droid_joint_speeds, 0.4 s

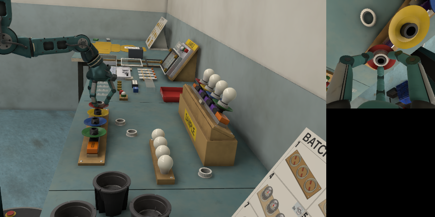R joints -34 -8 101 -11 -55 -163, 354 164 876, 0 0 -100, -94 -34 0, 41, tips 0 -29 152, 26 15 153, -25 14 153. Torso joints 835. Base. Camera 643 -1067 1318, -2 94 -34, 100 5 7

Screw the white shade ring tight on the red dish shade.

[0.00, 0.01, -0.04, -0.01, 0.03, 0.01, 0.87, 0.000, 0.027, -0.013, -0.038, -0.022, -0.023, 0.039, -0.022, -0.022, 0.000, 0.000, 0.000, 0.000]
